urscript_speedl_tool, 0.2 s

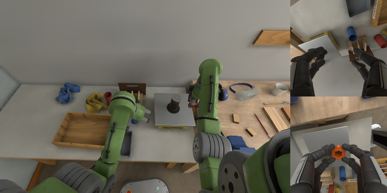R 266 619 415, 0 100 1, -17 1 -99, 15, tips 19 -16 145, 18 16 146, -18 15 146, -18 -17 146. L -28 591 335, 18 90 40, -91 0 41, 72, tips 18 44 147, 18 -44 147, -18 -44 147, -18 44 147. Base. Camera 790, 0 80 60, 100 0 0

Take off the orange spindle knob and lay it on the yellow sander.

speedl(in_tool([0.061, 0.045, 0.202, -0.01, -0.02, 0.00]), a=5) # right
rq_move(253) # right
set_thumb([0.000, 0.000, 0.000]) # right
set_index([0.000, 0.000, 0.000]) # right
set_middle([0.000, 0.000, 0.000]) # right
set_ring([0.000, 0.000, 0.000]) # right
speedl(in_tool([0.000, 0.000, 0.000, 0.00, 0.00, 0.00]), a=5) # left
rq_move(110) # left
set_thumb([0.000, 0.000, 0.000]) # left
set_index([0.000, 0.000, 0.000]) # left
set_middle([0.000, 0.000, 0.000]) # left
set_ring([0.000, 0.000, 0.000]) # left
set_base([0.000, 0.000, 0.00])
